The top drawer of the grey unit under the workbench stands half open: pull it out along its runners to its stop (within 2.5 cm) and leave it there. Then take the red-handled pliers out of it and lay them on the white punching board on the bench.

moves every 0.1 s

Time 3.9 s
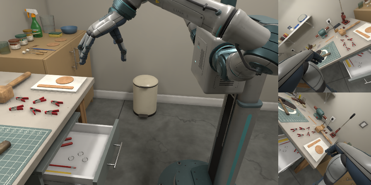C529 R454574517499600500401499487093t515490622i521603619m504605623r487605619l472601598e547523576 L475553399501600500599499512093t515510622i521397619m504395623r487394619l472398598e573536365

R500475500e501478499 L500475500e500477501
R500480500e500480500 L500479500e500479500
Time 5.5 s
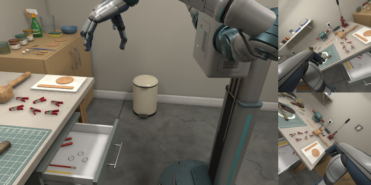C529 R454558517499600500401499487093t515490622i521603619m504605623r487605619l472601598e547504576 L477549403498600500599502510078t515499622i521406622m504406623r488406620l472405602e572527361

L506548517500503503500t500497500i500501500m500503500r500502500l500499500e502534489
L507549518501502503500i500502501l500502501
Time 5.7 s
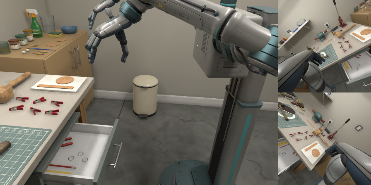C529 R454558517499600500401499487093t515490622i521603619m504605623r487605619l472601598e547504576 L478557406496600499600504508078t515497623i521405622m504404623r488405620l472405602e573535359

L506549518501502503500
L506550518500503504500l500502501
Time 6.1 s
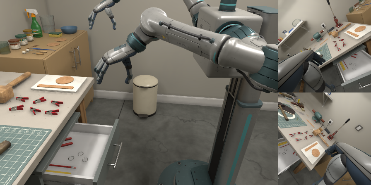C529 R454557517499600500401499487093t515490622i521603619m504605623r487605619l472601598e547504576 L480582415490600500599510504074t515497622i521408622m504407623r488406620l472407603e575544357

L507550518500503503500
L507550518500503503500
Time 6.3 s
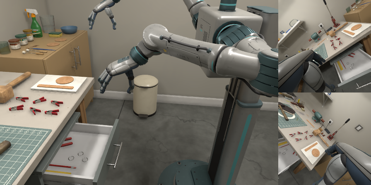C529 R454557517499600500401499487093t515490622i521603619m504605623r487605619l472601598e547504576 L482593419488599500599512502074t515497622i521408622m504407623r488406620l472407603e574546357

L506549518500503504500
L506549518500503504500
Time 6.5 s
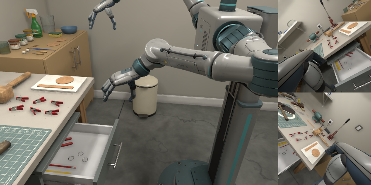C529 R454557517499600500401499487093t515490622i521603619m504605623r487605619l472601598e547504576 L483604423485599500599515500074t515497622i521408622m504407623r488406620l472407603e573546357

L506549518501503503500
L506550517501502503500
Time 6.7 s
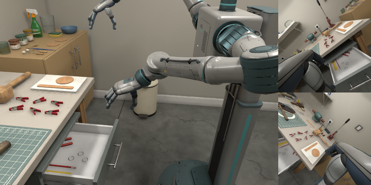C529 R454557517499600500401499487093t515490622i521603619m504605623r487605619l472601598e547504576 L484614427483599501598517498074t515497622i521408622m504407623r488406620l472407603e568545358

L506550517500502503500
L506550518500503504500
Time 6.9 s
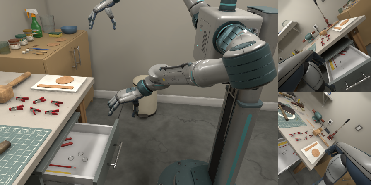C529 R454557517499600500401499487093t515490622i521603619m504605623r487605619l472601598e547504576 L485626431481598501598519496074t515497622i521408622m504407623r488406620l472407603e560543360

L505550518500503504500e462512515
L505549517501503504500
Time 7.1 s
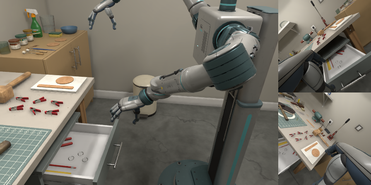C529 R454558517499600500401499487093t515490622i521603619m504605623r487605619l472601598e547505576 L486634434478598501597522494074t515497622i521408622m504407623r488406620l472407603e551546364

L505550516501503504500
L504550515500503504500
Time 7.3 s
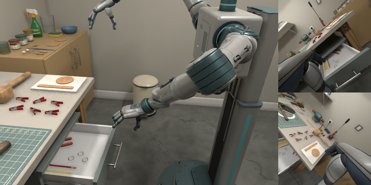C529 R454557517499600500401499487093t515490622i521603619m504605623r487605619l472601598e547505576 L487645437476597502597525492074t515497622i521408622m504407623r488406620l472407603e543551368

L503550514500503503500e473532524
L501551513e478534524
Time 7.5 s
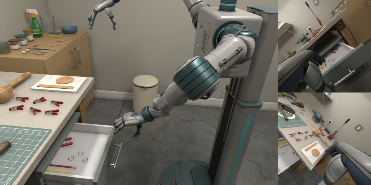C529 R454557517499600500401499487093t515490622i521603619m504605623r487605619l472601598e547504576 L487659441473596503596527489074t515497622i521408622m504407623r488406620l472407603e537558374

L498551510e483535524
L496551507500500501500
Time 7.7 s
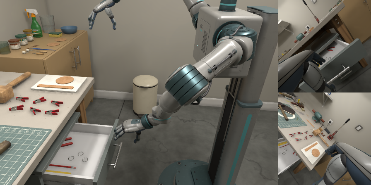C529 R454557517499600500401499487093t515490622i521603619m504605623r487605619l472601598e547504576 L487671443473596503596527489074t515497622i521408622m504407623r488406620l472407603e532566379

L494550503
L493545501
